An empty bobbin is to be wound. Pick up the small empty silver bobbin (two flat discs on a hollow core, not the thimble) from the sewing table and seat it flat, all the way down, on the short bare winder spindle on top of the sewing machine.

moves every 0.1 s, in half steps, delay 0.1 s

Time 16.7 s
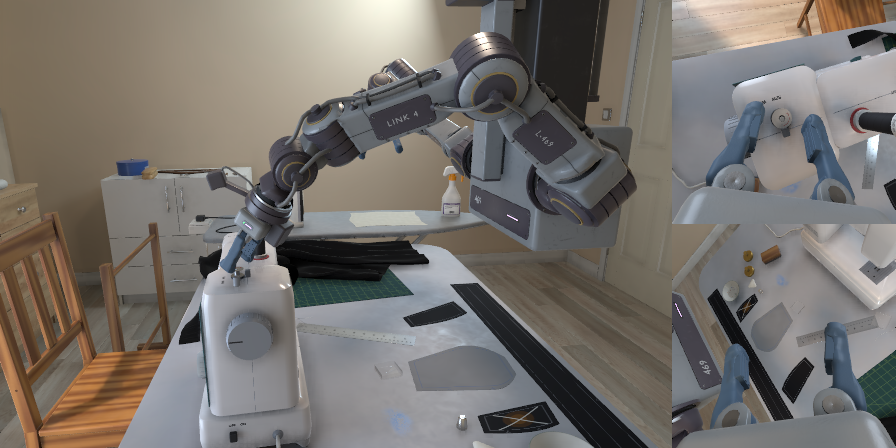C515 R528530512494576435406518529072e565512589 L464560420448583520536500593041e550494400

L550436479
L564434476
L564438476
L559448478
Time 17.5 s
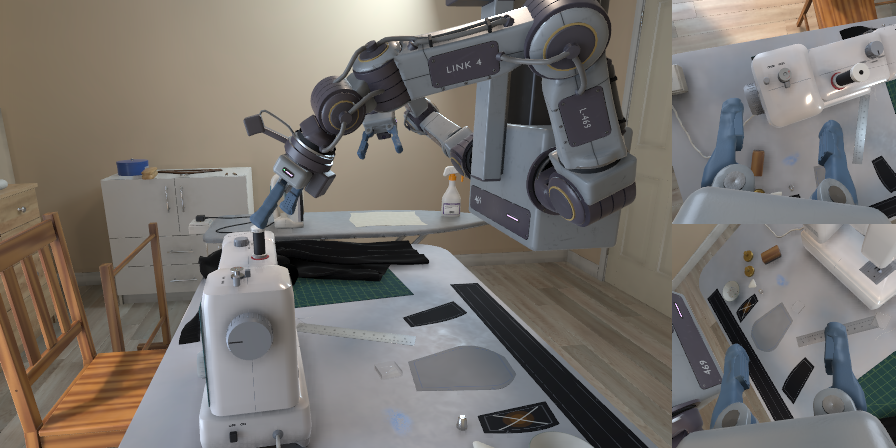C515 R528530512494576435406518529072e565512589 L480541414448583520536500593072e569482393

L503498499
hold
hold
hold
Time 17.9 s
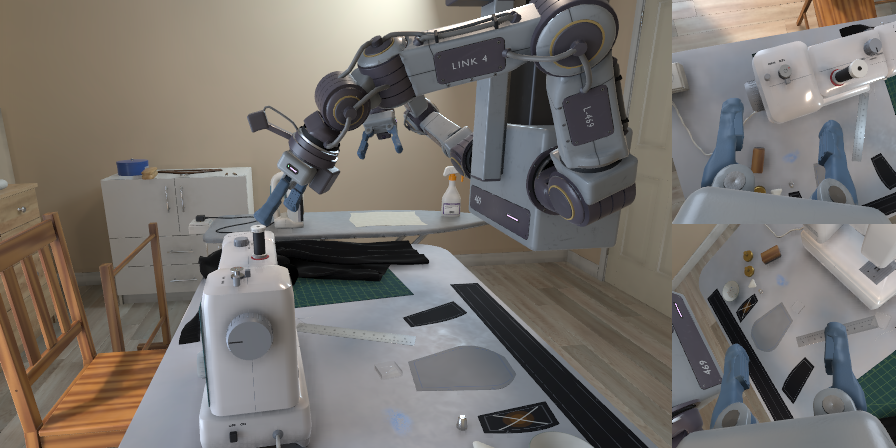C515 R528530512494576435406518529072e565512589 L481540414448583520536500593072e570482393

hold
hold
hold
hold
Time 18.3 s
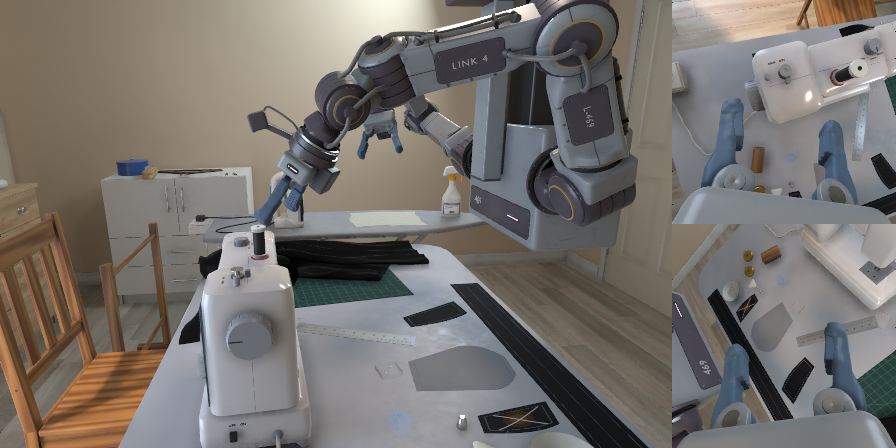C515 R528530512494576435406518529072e565512589 L481540414448583520536500593072e570482393

hold
hold
hold
hold
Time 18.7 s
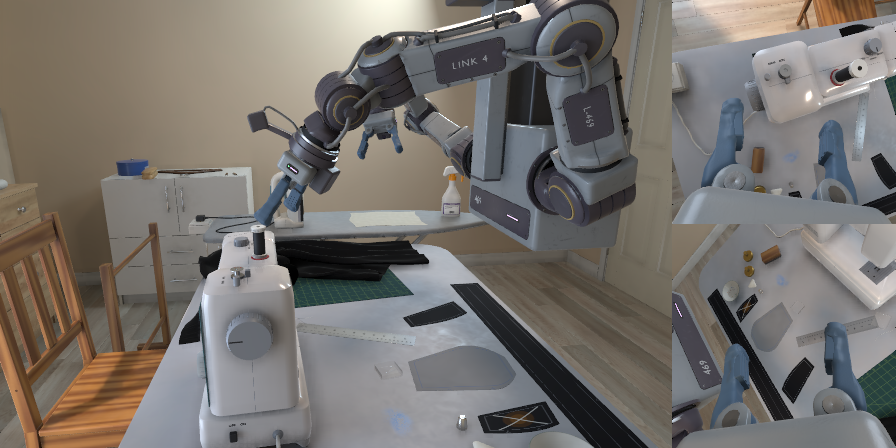C515 R528530512494576435406518529072e565512589 L481540414448583520536500593072e570482393

done
